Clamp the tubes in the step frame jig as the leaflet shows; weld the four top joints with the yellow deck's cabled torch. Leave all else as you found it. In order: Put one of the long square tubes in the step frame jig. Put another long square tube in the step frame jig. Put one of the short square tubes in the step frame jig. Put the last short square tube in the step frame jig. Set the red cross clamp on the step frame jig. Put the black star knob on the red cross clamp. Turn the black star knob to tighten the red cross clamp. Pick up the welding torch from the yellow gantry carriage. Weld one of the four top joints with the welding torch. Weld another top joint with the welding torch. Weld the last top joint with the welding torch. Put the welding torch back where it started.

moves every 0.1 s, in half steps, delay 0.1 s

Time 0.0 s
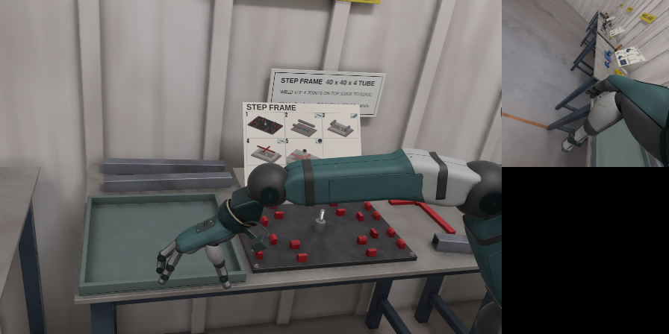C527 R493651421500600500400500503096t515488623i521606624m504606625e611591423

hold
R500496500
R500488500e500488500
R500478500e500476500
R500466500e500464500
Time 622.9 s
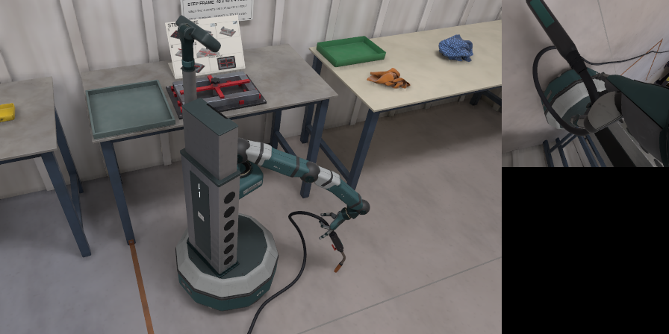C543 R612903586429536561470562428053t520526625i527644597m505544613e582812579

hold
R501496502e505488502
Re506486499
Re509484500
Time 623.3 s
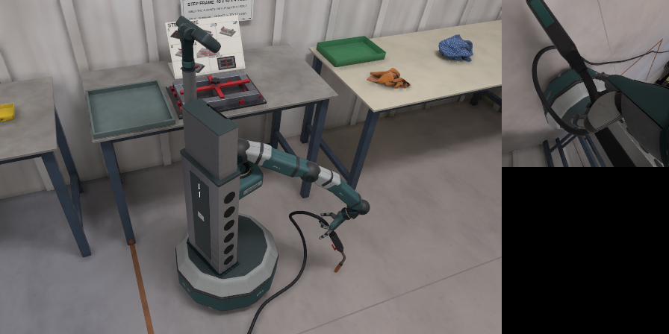C543 R612903586429536561470562428053t520526625i527644597m505544613e583811579

Re507484501
Re508484503
R502494504e507484501
Re508486503
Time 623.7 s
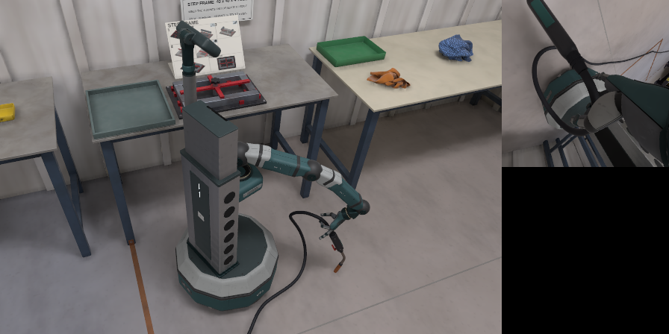C543 R612903586429536561470562428053t520526625i527644597m505544613e585809579

Re508488503
Re505492502
hold
Re503496503
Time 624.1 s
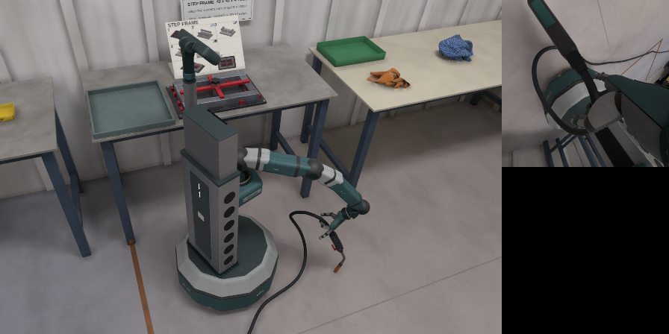C543 R613902586429536561470562428053t520526625i527644597m505544613e586807579

hold
R499498503e503494501
Re503494501
Re501498502
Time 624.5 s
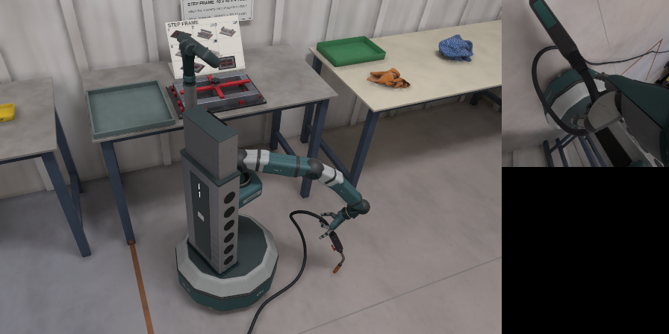C543 R612903586429536560470562428053t520526625i527644597m505544612e586807579

Re501498502
Re501498502
Re501498502
hold
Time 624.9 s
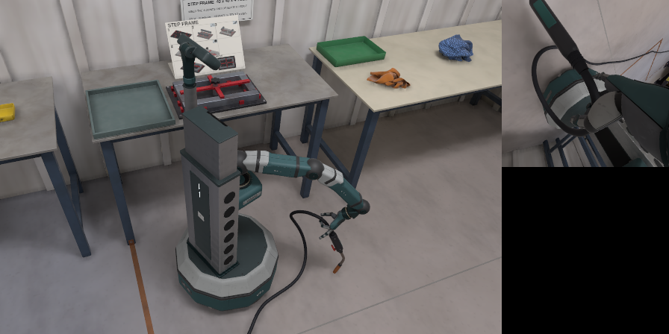C543 R612902586429536560470562428053t520526625i527644597m505544612e586807579

hold
hold
hold
hold
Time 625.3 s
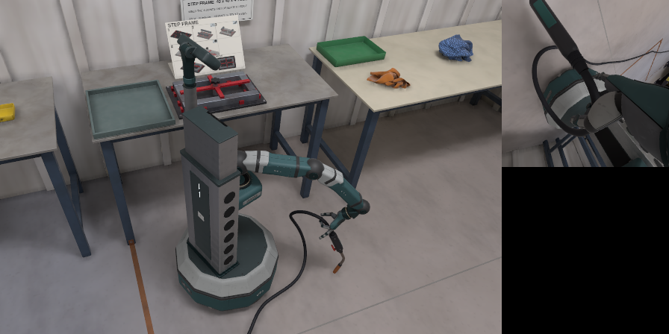C543 R612902586429536560470562428053t520526625i527644597m505544612e586807579

hold
hold
hold
hold
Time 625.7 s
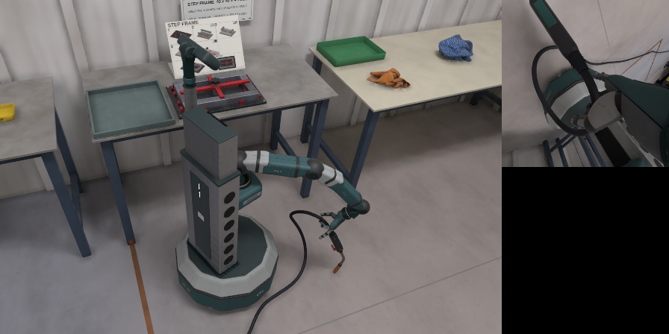C543 R612903586429536560470562428053t520526625i527644597m505544612e586807579

hold
hold
hold
hold
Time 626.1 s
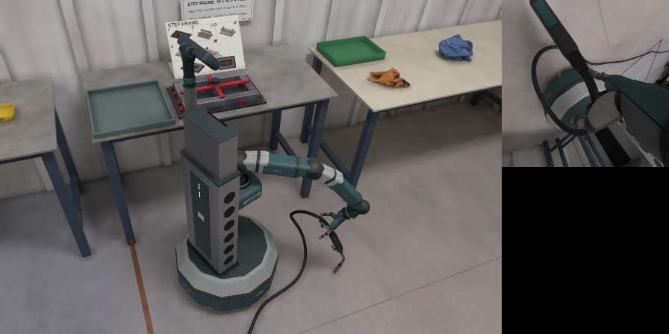C543 R612903586429536560470562428053t520526625i527644597m505544612e586807579

R497494497501502502500
R492490492499502503500
R488482492498504505500
R485476496495506509500
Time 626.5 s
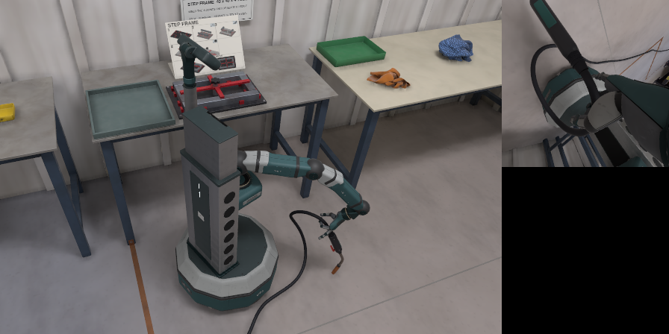C543 R611901585429535562468562428053t520526625i527644597m505544612e586806578

R478478499496506511500
R475482502496504511500
R474486505496504511500
R476488506495502509500
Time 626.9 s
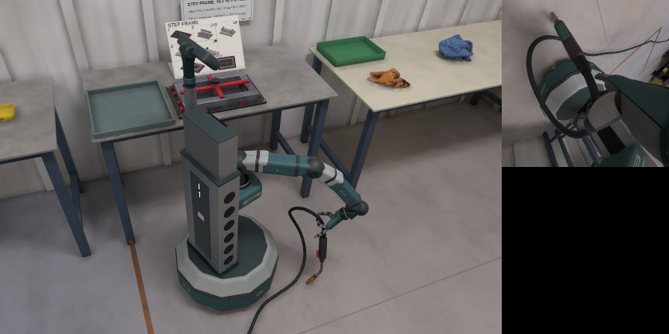C543 R605898585429531563460556428053t520526625i527644597m505544612e586803577

R476490506497502508500
R475492507498502510500
R472494506498502510500
R468496507498502510500
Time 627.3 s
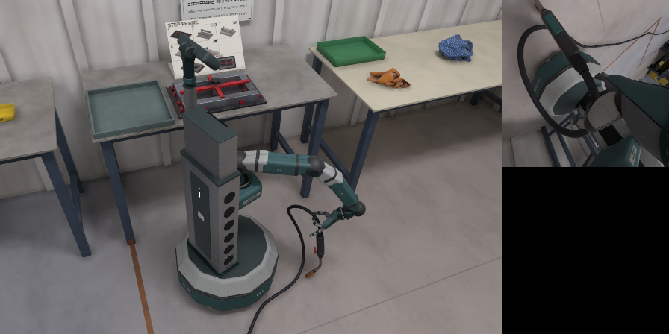C543 R600897585428527564456553428053t520526625i527644597m505544612e586801577

R468496507498500510500
R470500507497500508500
R473500503499502507500
R477498503498502505500
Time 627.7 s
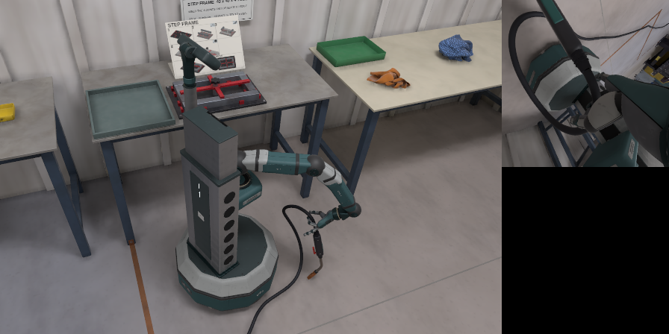C543 R594897586427523564452549427053t520526625i527644597m505544612e586800577

R486498504
R497496503498500501500
hold
hold
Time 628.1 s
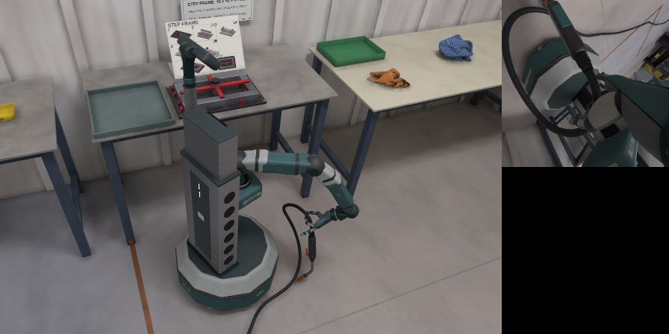C543 R592897586427522564451548427053t520526625i527644597m505544612e586800577

hold
hold
hold
hold
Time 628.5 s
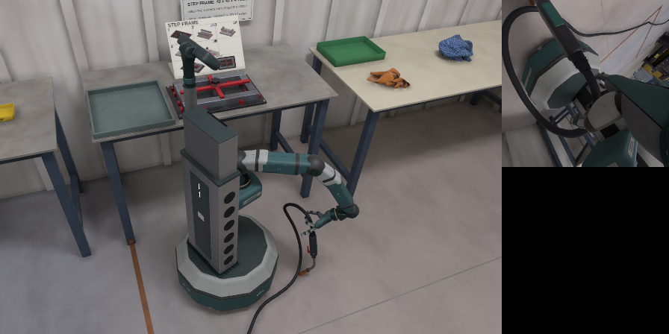C543 R592897586427522564451548427053t520526625i527644597m505543612e586800577

hold
hold
hold
hold
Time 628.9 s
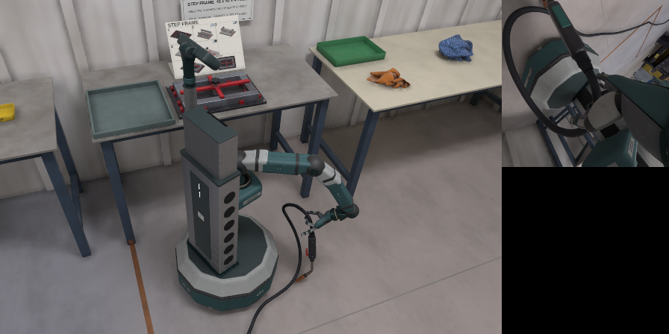C543 R592897586427522564451548427053t520526625i527644597m505543612e586800577

hold
hold
hold
hold
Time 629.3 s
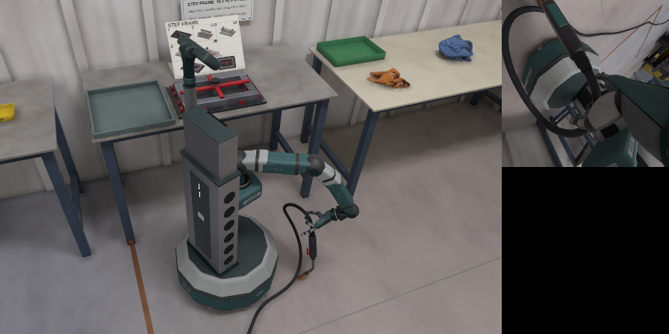C543 R592897586427522564451548427053t520526625i527644597m505543612e586800577

hold
hold
hold
hold
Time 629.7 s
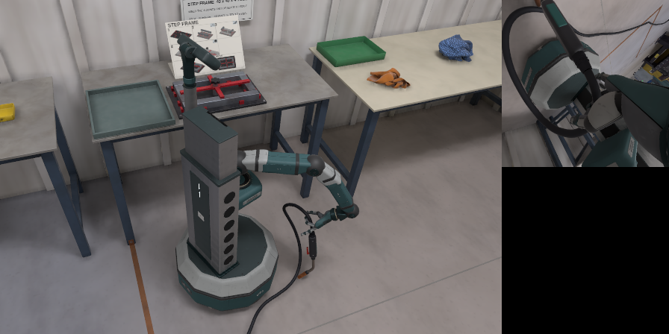C543 R592897586427522564451548427053t520526625i527644597m505543612e586800577

hold
hold
hold
hold
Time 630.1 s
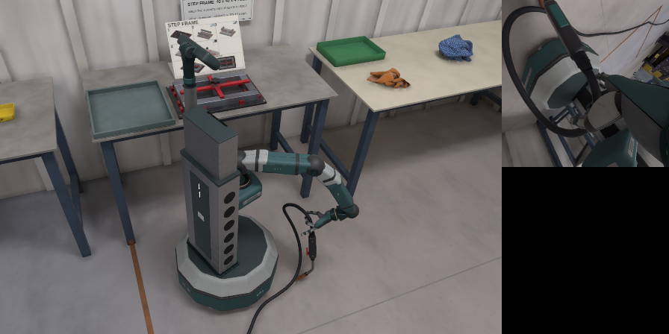C543 R592897586427522564451548427053t520526625i527644597m505543612e586800577

hold
hold
hold
hold
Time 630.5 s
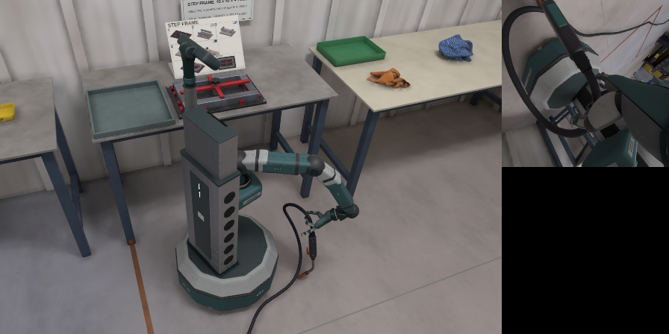C543 R592897586427522564451548427053t520526625i527644597m505543612e586800577

hold
hold
hold
R506492504
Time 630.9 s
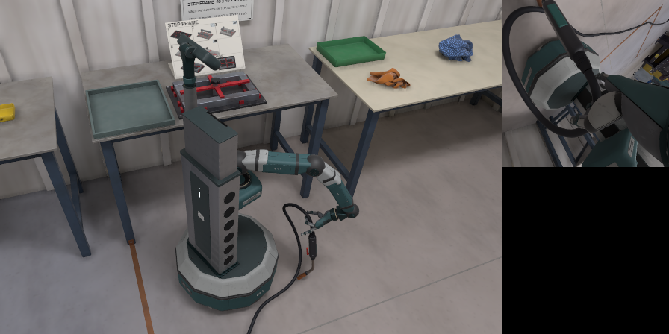C543 R592897586427522564451548427053t520526625i527644597m505543612e586800577

R513486505499498498500
R519484509498498496500
R522484510498496496500
R523486512498496496500
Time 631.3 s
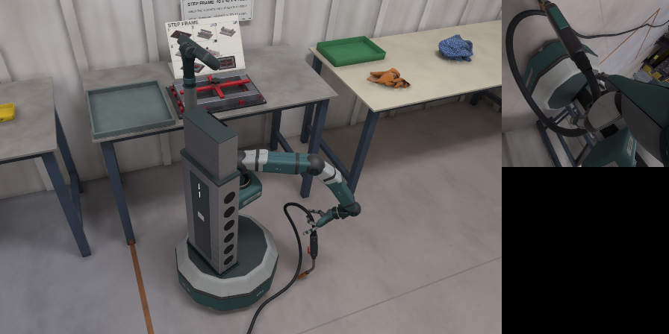C543 R596894587426524563453549426053t520526625i527644597m505544612e586799578

R525490513499496494500
R527494512499496494500
R527496512
R525498511498498496500
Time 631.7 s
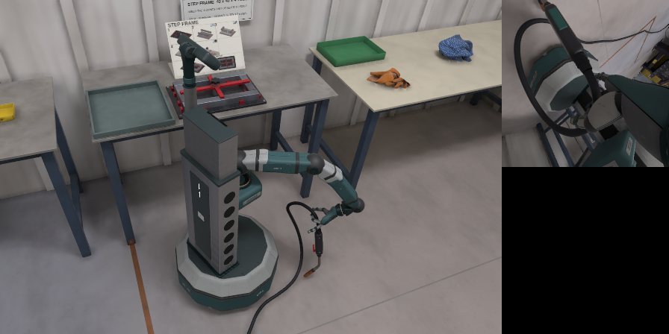C543 R602894589425526561456550425053t520526625i527644597m505544612e586801581

R525498511498498495500
R526496510499498494500
R526496510499498494500
R526500510499498494500
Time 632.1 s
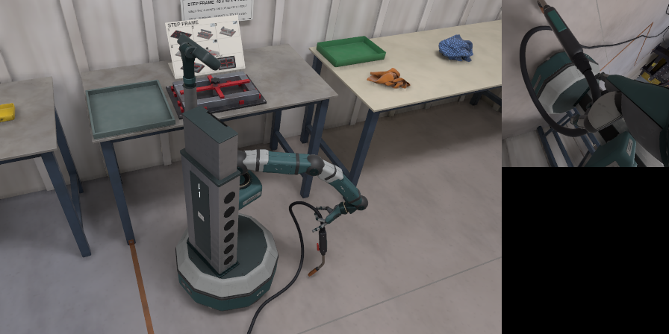C543 R607894591425529559460552424053t520526625i527644597m505544612e586805582

R525502511
R518510507498498496500
R509516505
R503512503
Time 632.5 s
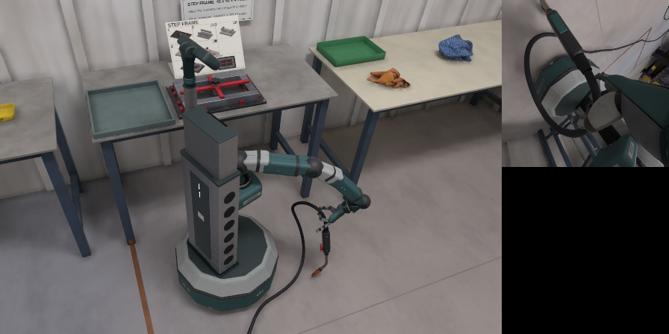C543 R610897592425530559462552424053t520526625i527644597m505544612e586810583

hold
hold
hold
hold
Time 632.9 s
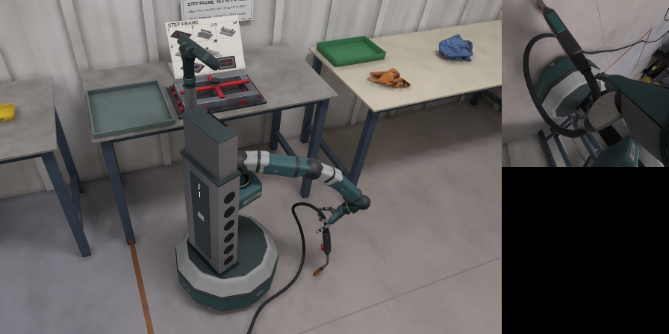C543 R610898592425530559462552424053t520526625i527644597m505544612e586811583

hold
hold
hold
R501498502
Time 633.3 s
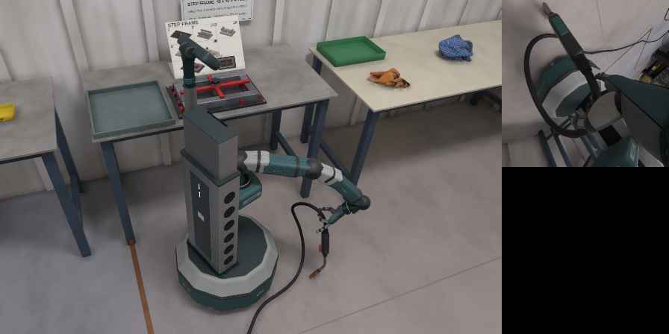C543 R610898592425530559462552424053t520526625i527644597m505544612e586811583

R500502500500500500500
R497506499
R497508499
R497508499
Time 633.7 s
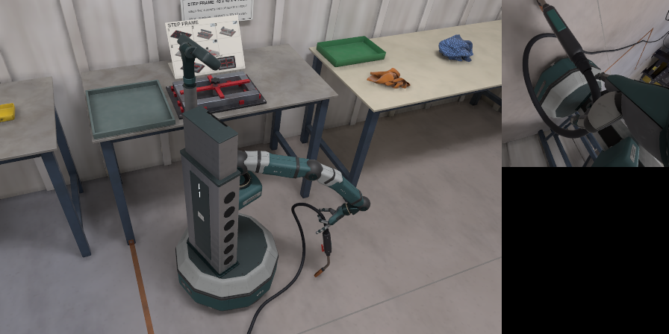C543 R610899591425530559461553424053t520526625i527644597m505543612e586813583

R497508499498502501500
R497510499
R499510498
R499510498
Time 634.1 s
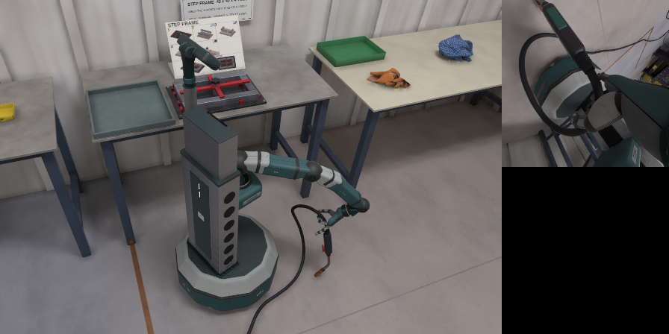C543 R609901591425530559461552424052t520526625i527644597m505541611e586815582

R497510499
R497510499
R499512498
R499512498
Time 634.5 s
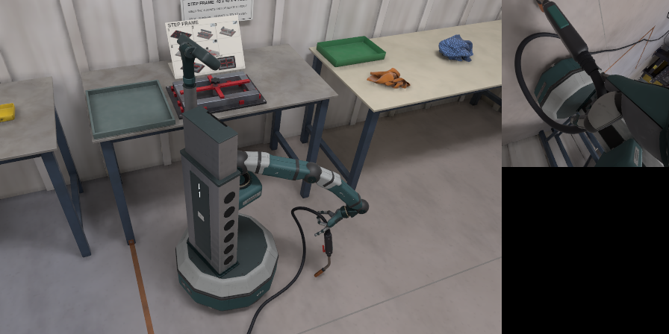C543 R609904591425530560460552424051t520526625i527644597m505540610e585817582

R497512499
R499510498
R498510496500502500500
R498510496
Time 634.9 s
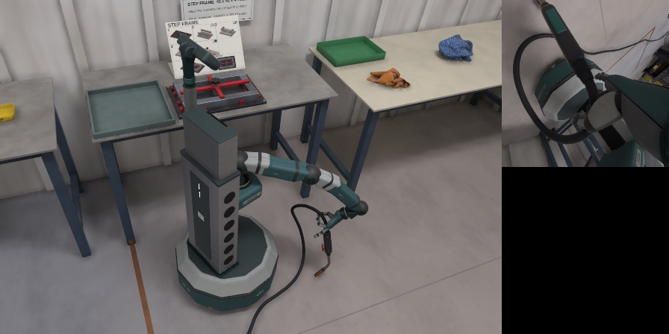C543 R609906591426530560460552424053t521524625i527644597m505540610e585819582

R498508496
R499504498501500502500
Rt499502500
hold
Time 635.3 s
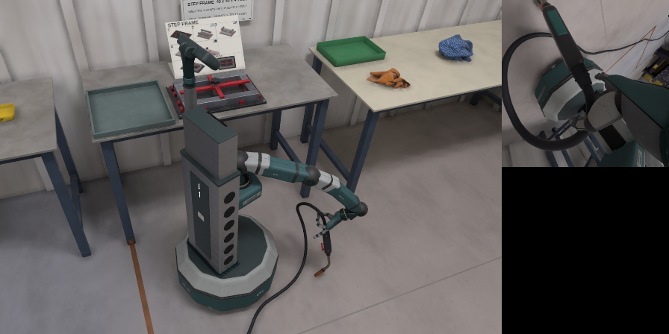C543 R608907591425529560460551424054t521523625i527644597m505540610e585821582

hold
hold
hold
hold
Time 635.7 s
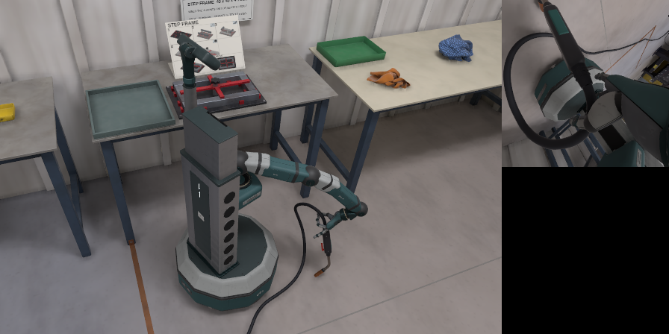C543 R608907591425529560460551424053t521524625i527644597m505540610e585821582

hold
hold
hold
hold
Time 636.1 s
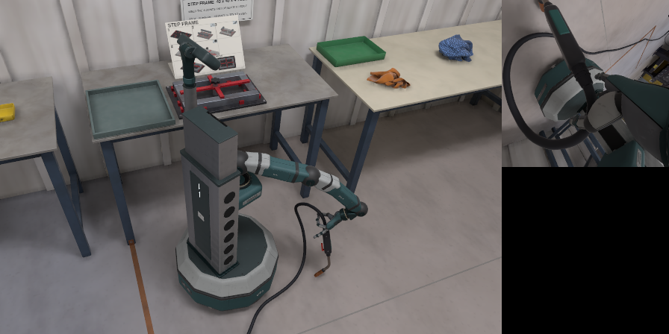C543 R608907591425529560460552424053t521524625i527644597m505540610e585821582

hold
hold
hold
R499486498
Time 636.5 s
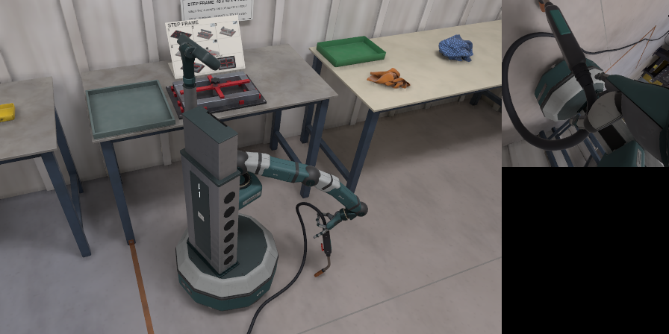C543 R608907591425529560460551424053t521524625i527644597m505540610e585821582

R498474496
R501464497499500498500
R502462499
R503462503
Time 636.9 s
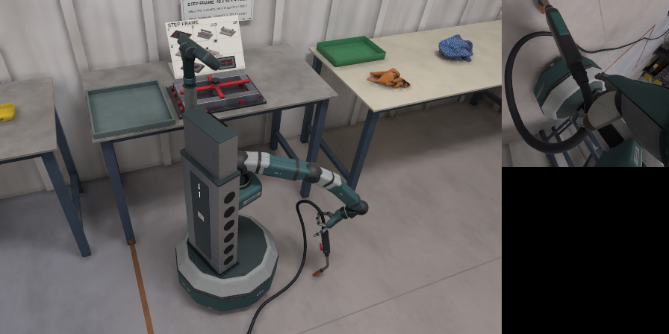C543 R608901590426530560459551424050t524528625i527644597m505541610e586814582

R503462507501498497500
R504460514500496496500
R502462519500494496500
R500464524501494497500
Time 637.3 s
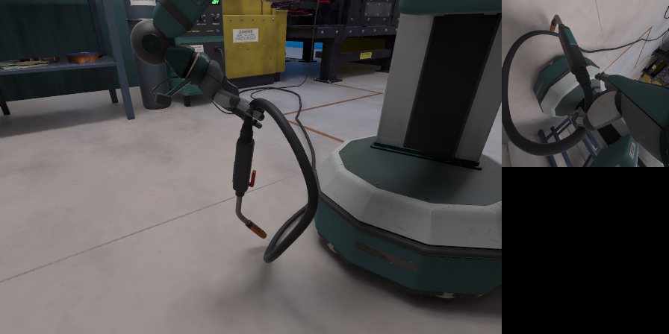C527 R508538386586531460520552583051t526528625i527644597m505542611e527449400

R507466472500492502500
R508468468500492502500
R507470466498490502500
R507472466498490502500
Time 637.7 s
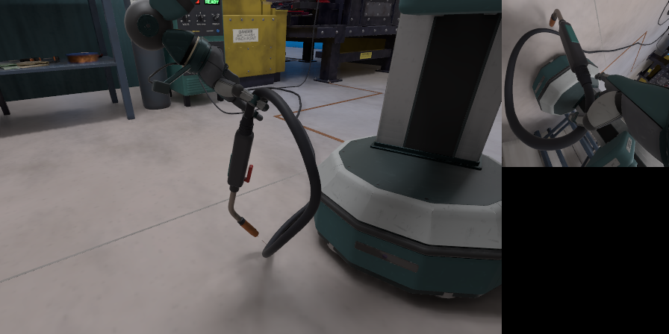C527 R509532380588531464515552584050t526528624i527644597m505542611e529443395

R507472466499490504500
R507472466498490502500
R507470466498490502500
R509472465498492502500
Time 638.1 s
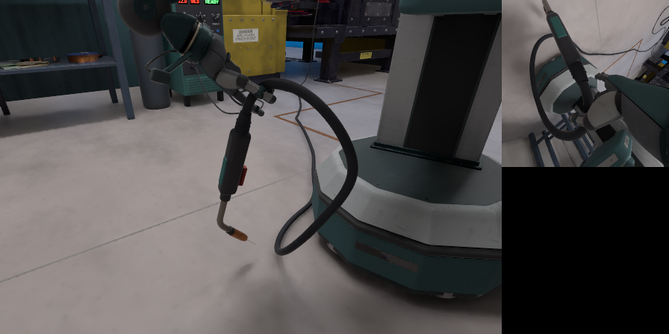C527 R511527373590532470509553584051t525527625i527644597m505542611e531439390

R511476465500492502500
R513480465500490502500
R517482464498490502500
R520484465498490502500
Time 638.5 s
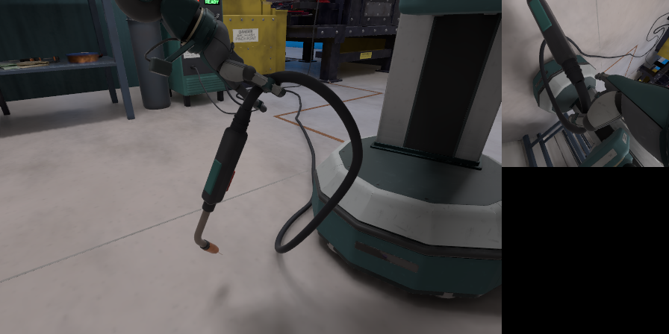C527 R514524366591533477502553585053t525525625i527644597m505544612e534435384

R519488464498490502500
R519492464500490500500
R522494465500490500500
R524496467498490500500
